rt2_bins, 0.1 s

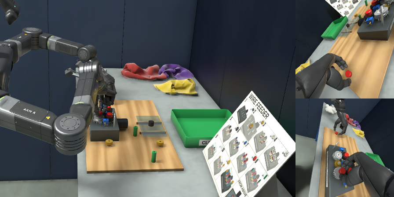R 459 -3 108, 0 0 -100, 55 84 0, 17, tips 16 32 124, 23 64 126, 6 62 125, -10 43 56, -22 42 51. L 503 311 38, 0 0 -100, -84 54 0, 35, tips 15 -22 125, 24 -72 126, 6 -72 126, -10 -40 66, -21 -39 59. Base. Camera 340 -1445 762, 19 91 -38, 98 -18 8

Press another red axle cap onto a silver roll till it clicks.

0 128 128 127 128 128 128 251 128 128 128 128 128 128 128 128 128 128 128 128 128 128 128 128 128 126 128 128 128 161 128 128 128 128 128 128 128 128 128 128 128 128 128 128 128 128 128 128
